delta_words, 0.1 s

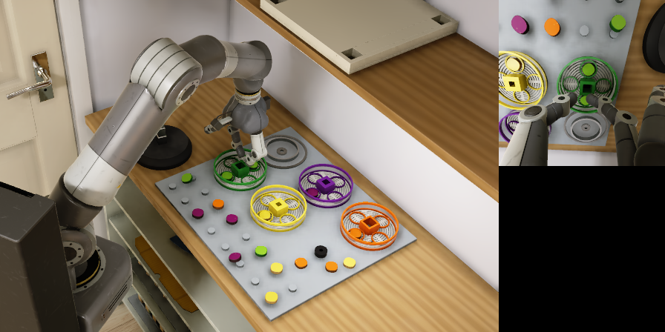R 36 1203 1386, 0 100 0, -58 0 81, 15, tips 0 -20 176, 30 122 159, 0 18 178, -30 125 157. Base. Camera 1283, 3 67 74, 100 -4 0

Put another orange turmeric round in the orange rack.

R left 26 up 6 near 45 tipaway 0 open 1t500500500i500503497m500500500r500500500 B500500500
